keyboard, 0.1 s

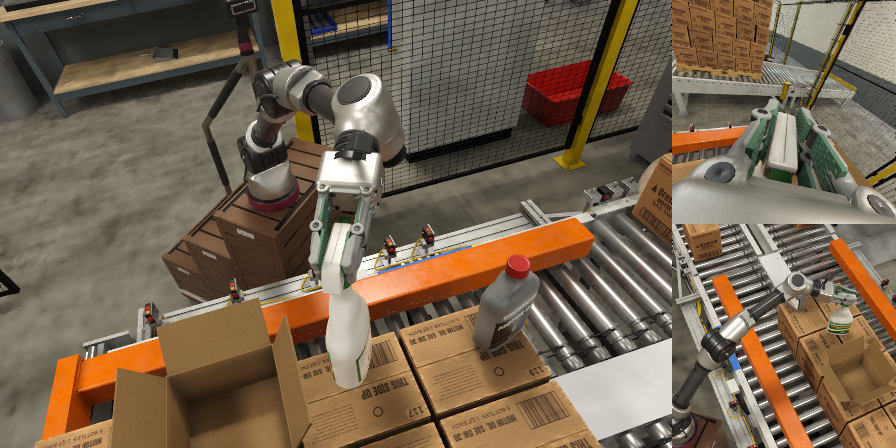R -40 393 335, -20 26 -94, -98 1 21, 24. Camera 1820, -7 70 71, 100 10 0

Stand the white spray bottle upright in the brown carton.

> a17 r14 s3 q4 x24
